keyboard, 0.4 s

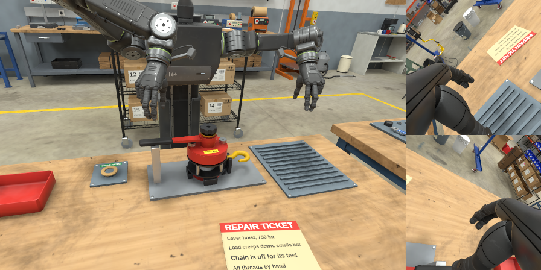R -107 243 562, 0 100 0, -23 0 -97, 60, tips 13 3 105, 20 75 106, 5 75 105, -8 34 55, -18 33 50. L 325 255 701, 0 100 0, -7 0 100, 81, tips 13 11 103, 20 -89 104, 5 -90 105, -9 -33 56, -18 -33 50. Base. Camera 508, 2 49 87, 100 -4 0

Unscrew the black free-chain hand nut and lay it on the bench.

R> d58 f20 w29 e17 x1 thumb 0 -4 0 index 0 2 0 middle 0 4 0 ring 0 0 1 little 0 0 1 L> d1
